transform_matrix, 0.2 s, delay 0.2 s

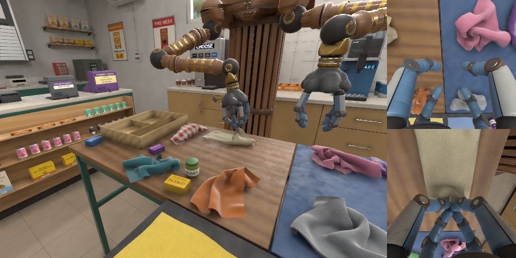R 436 114 89, 0 21 -98, -69 70 15, 12, tips 0 -18 175, 11 0 173, -1 14 174, -8 0 170. L 540 426 188, 0 0 -100, -71 71 0, 70, tips 0 45 179, 45 0 179, 0 -45 179, -44 0 179. Base. Camera 1256 401 391, -77 -53 -36, -56 83 -2
right matrix: -0.721 -0.693 -0.001 0.436 -0.678 0.705 0.207 0.114 -0.143 0.150 -0.978 0.089; gripper: 0.012; thumb: 0.000 -0.018 0.175; index: 0.011 0.000 0.173; middle: -0.001 0.014 0.174; ring: -0.008 0.000 0.170
left matrix: -0.709 -0.705 0.001 0.540 -0.705 0.709 -0.001 0.426 0.000 -0.002 -1.000 0.188; gripper: 0.070; thumb: 0.000 0.045 0.179; index: 0.045 0.000 0.179; middle: 0.000 -0.045 0.179; ring: -0.044 0.000 0.179
base: 0.000 0.000 0.000

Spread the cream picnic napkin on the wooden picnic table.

right matrix: -0.719 -0.695 0.005 0.436 -0.688 0.714 0.130 0.134 -0.093 0.090 -0.992 0.073; gripper: 0.000; thumb: 0.000 -0.010 0.171; index: 0.003 0.000 0.167; middle: 0.000 0.003 0.167; ring: -0.005 0.000 0.168
left matrix: -0.709 -0.705 0.002 0.540 -0.705 0.709 -0.001 0.426 0.000 -0.002 -1.000 0.189; gripper: 0.069; index: 0.044 0.000 0.179; middle: 0.000 -0.044 0.179
